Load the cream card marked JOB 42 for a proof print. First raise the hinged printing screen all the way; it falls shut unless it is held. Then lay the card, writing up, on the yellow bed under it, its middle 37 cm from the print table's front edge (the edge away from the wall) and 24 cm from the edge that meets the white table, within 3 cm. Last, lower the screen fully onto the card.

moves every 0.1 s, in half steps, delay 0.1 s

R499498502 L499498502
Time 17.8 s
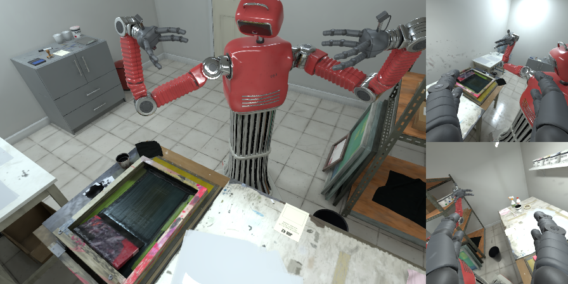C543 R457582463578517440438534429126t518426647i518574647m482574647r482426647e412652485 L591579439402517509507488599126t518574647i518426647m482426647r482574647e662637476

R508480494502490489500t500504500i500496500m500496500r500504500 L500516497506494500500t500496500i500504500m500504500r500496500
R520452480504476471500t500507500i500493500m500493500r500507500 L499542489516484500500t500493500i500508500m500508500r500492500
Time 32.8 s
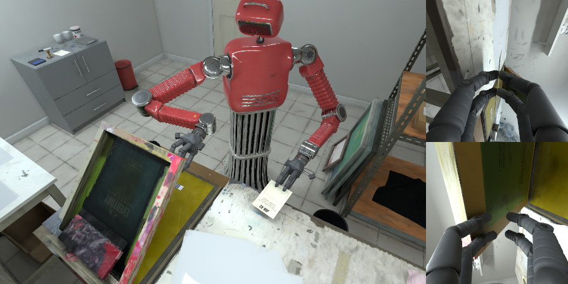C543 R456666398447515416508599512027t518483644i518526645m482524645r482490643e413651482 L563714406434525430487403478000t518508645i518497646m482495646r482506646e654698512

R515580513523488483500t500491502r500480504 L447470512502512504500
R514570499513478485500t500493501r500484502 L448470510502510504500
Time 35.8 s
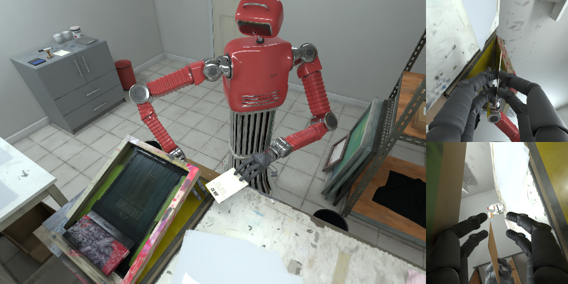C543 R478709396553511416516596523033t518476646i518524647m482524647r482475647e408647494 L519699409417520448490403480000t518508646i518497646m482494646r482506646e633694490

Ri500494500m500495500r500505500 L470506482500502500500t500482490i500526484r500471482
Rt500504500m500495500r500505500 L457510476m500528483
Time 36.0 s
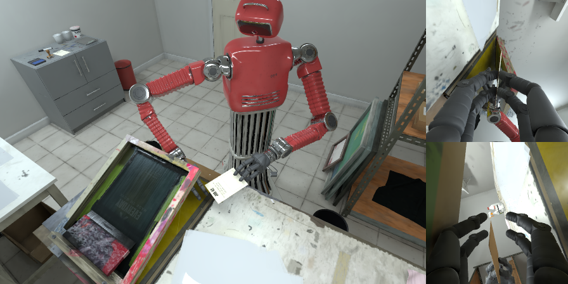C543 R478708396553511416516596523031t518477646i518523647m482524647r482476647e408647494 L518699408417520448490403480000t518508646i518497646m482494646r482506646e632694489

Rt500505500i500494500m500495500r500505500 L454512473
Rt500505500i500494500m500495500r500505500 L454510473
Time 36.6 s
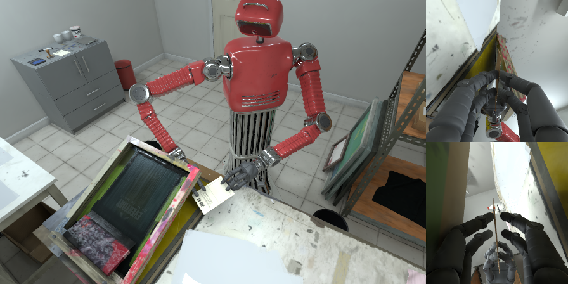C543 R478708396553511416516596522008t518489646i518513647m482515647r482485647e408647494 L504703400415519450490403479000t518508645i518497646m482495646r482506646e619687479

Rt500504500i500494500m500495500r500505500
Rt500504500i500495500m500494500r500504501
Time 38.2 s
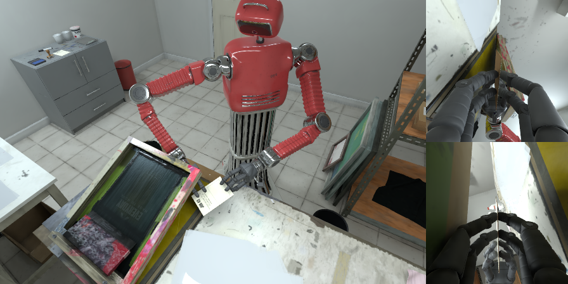C543 R478708396553511416516596522000t518496646i518507647m482507646r482496645e408647494 L504703400416519450490403479001t518511646i518494646m482492647r482509647e619687479

Lt500512500i500485500m500487500r500513500
Lt500510500i500488500m500489500r500511500
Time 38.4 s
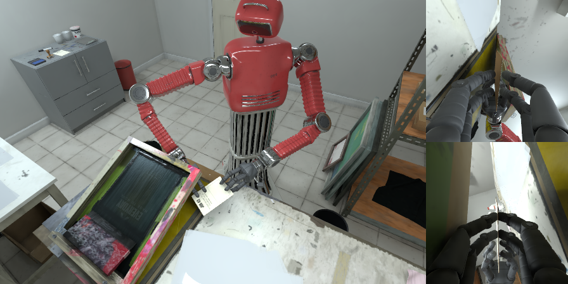C543 R478708396553511416516596523000t518496646i518507647m482507646r482495645e408647494 L504704400416519450490403479015t518518646i518487646m482485646r482515647e619687479

Lt500505501r500506500
Lt500501501
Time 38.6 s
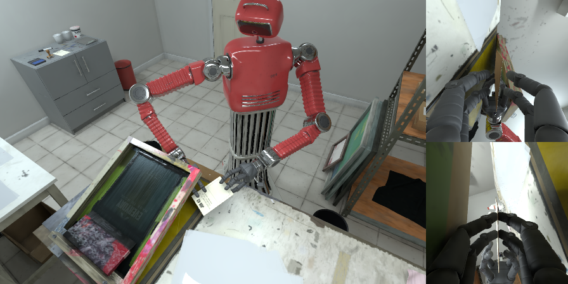C543 R478708396553511416516596523000t518496646i518507647m482507646r482495645e408647494 L504704400416519450490403479030t518525646i518479646m482478646r482522647e619687479

hold
Rr500522488 Lt500499500
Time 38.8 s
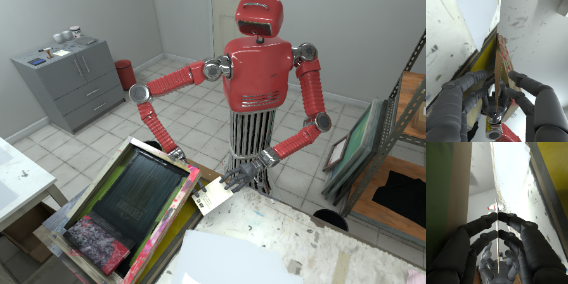C543 R478708396553511416516596523000t518496646i518507647m482507646r482495645e408647494 L504704400416519450490403479035t518526647i518475646m482475647r482525647e619687479

hold
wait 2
L503496503
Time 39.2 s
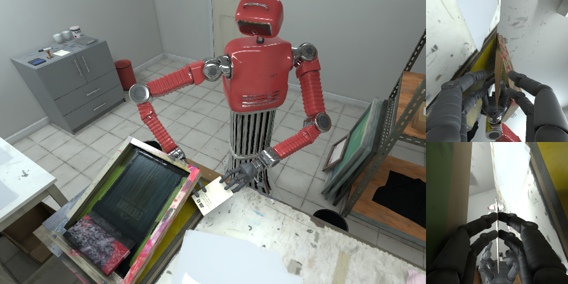C543 R478708396553511416516596523000t518496646i518507647m482506646r482495645e408647494 L504703400416519450490403479035t518526647i518475646m482475647r482525647e619687479

L512494508
R497492500503502503500 L524492515
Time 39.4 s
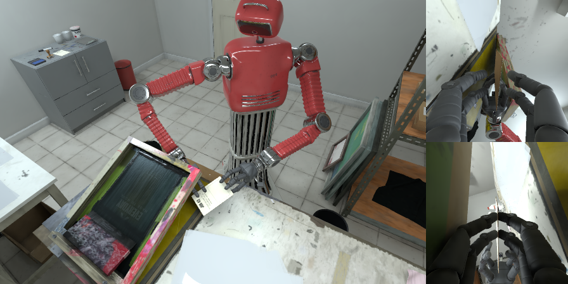C543 R478708396553511416516596522000t518496646i518507647m482506646r482495645e408647494 L505703400416519450490403479035t518526647i518475646m482475647r482525647e619687479

R479492503506514505500 L537488525
R457492507508528507500 L550484531e551516526
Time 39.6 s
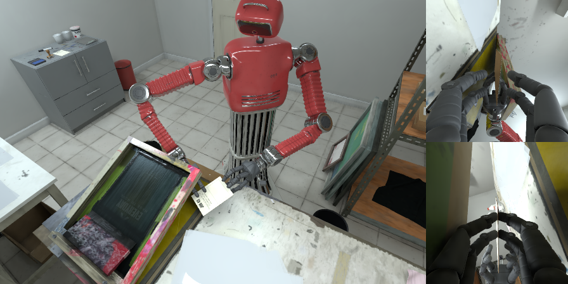C543 R477708396551512415516596523000t518496646i518507647m482506646r482495645e408647494 L508703402416520450490403479035t518526647i518475646m482475647r482525647e621689481

R448494510509532508500 L558478537e561512530
R448496510511534509500 L565472541e566510534
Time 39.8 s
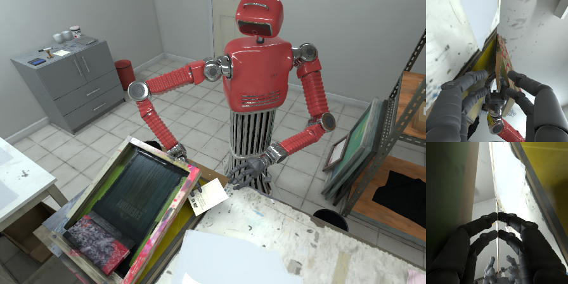C543 R471708397540516410516596524000t518496646i518507647m482506646r482495645e407644495 L514701405416520450490403479035t518526647i518475646m482475647r482525647e627691484

R450496509509534508500 L568468541e568506535
R447496509509532508500 L568466541e569498534
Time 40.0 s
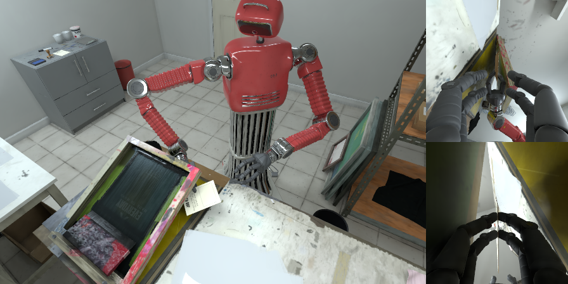C543 R466708397528520406517595525000t518496646i518507647m482506646r482495645e406641496 L521698410416520450490403479035t518526647i518475646m482475647r482525647e634692488

R443496511511532509500 L568464544e570492535
R441498512511532509500t500520488r500521489 L561466540e563490531
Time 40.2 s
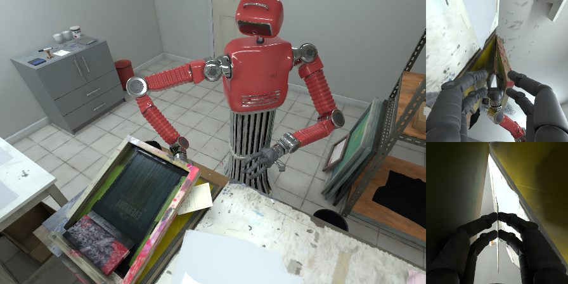C543 R459708398515524404517595526000t518496646i518507647m482506646r482495645e406639496 L529694414416520450490403479035t518526647i518475646m482475647r482525647e642693492

R436500513510532506500 L537480525e538492517
R430498510510530506500 Le512496505
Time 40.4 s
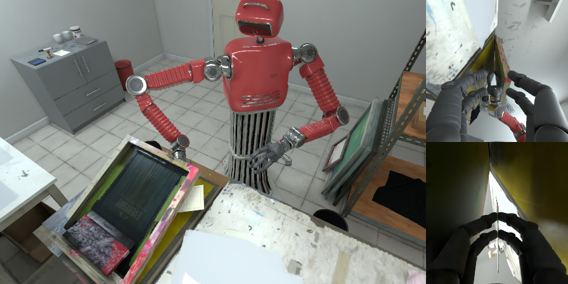C543 R453709400502528404517594528000t518496646i518507647m482506646r482495645e406637496 L536691418416520450490403479035t518526647i518475646m482475647r482525647e649692496

R428500509510528506500
R427500510510528506500
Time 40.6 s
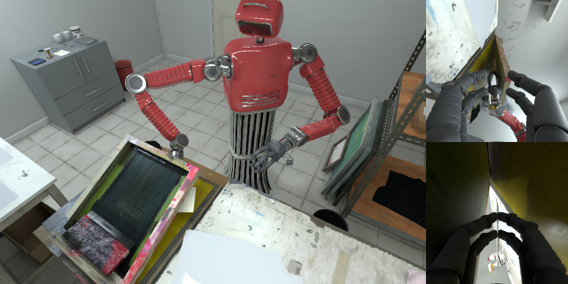C543 R445710401491531405518594529000t518496646i518507647m482506646r482495645e405635497 L536691418416519450490403479035t518526647i518475646m482475647r482525647e650691497

R424500511512528508500
R424500511510528506500
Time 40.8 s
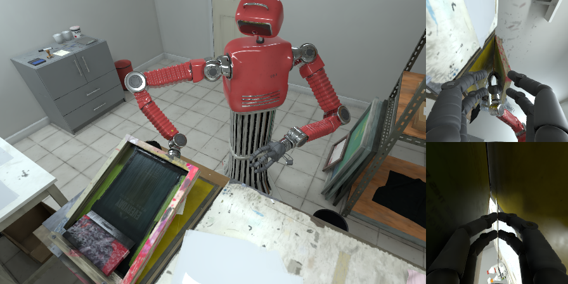C543 R436710402480534408519593531000t518496646i518507647m482506646r482495645e405634497 L536691418416519450490403479035t518526647i518475646m482475647r482525647e650691497

R428502509509526505500
R431506506510522506500
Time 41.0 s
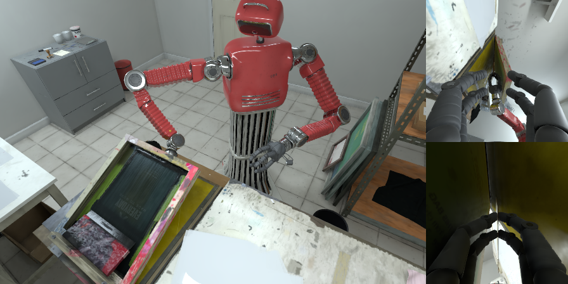C543 R428711403470537412520593532000t518496646i518507647m482506646r482495645e405632497 L536691418416519450490403479035t518526647i518475646m482475647r482525647e650691497

R436508503510518504500
R441512501510518501500
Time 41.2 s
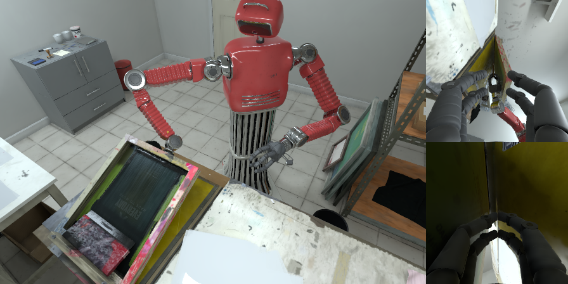C543 R421713404462539416520592533000t518496646i518507647m482506646r482495645e405632497 L536691418416519450490403479035t518526647i518475646m482475647r482525647e650691497

R450516499510514501500
R457518497511510499500
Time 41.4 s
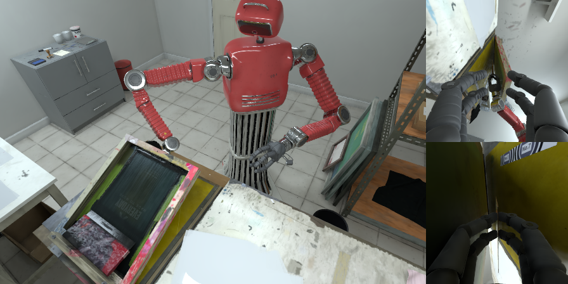C543 R415715404456540420522591534000t518496646i518507647m482506646r482495645e405632497 L536691418416519450490403479035t518526647i518475646m482475647r482525647e650691497

R466520497514506493500
R476520495516504490500
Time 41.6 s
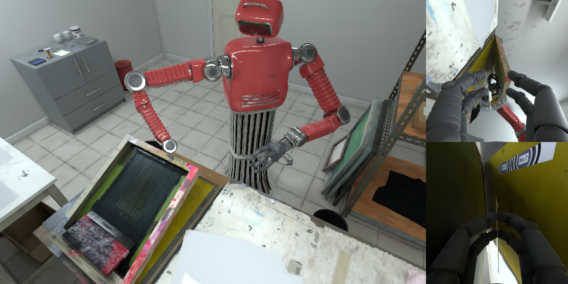C543 R410717404453543423523590536000t518496646i518507647m482506646r482495646e405633497 L536691418416519450490403479035t518526647i518475646m482475647r482525647e650691497

R485518492516502490500
R492518493516500490500
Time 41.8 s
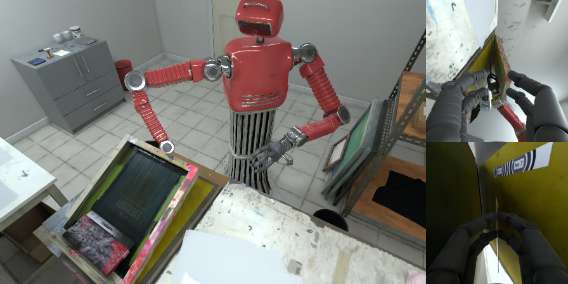C543 R408720404453548426526588541000t518496646i518507647m482506646r482495645e405633497 L536691419416519450490403479035t518526647i518475646m482475647r482525647e650691497

R497512497509500492500
Rt500521487i500469481r500520490
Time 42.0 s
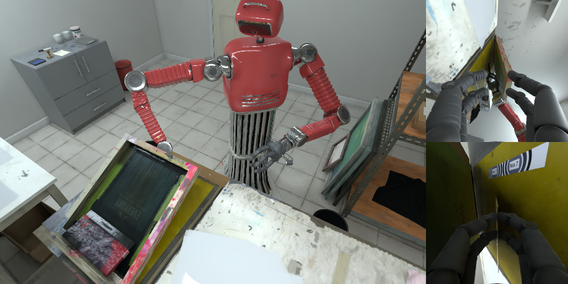C543 R408722403454554429528584546000t518496646i518507647m482506646r482495646e405633497 L536691419416519450490403479035t518526647i518475646m482475647r482525647e650691497

hold
hold
hold
